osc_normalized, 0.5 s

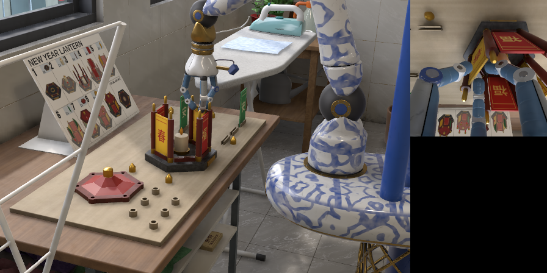R 430 -102 156, 2 -1 -100, 66 75 0, 21, tips 0 -19 147, 16 9 146, -16 9 147. Base. Camera 187 1442 671, 14 -92 -36, -99 -16 3

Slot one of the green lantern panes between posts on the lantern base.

[0.113, -0.253, 0.288, 0.015, 0.003, -0.507, 0.66, 0.000, 0.000, 0.000, 0.000, 0.000, 0.000, 0.000, 0.000, 0.000, 0.000, 0.000, 0.000]
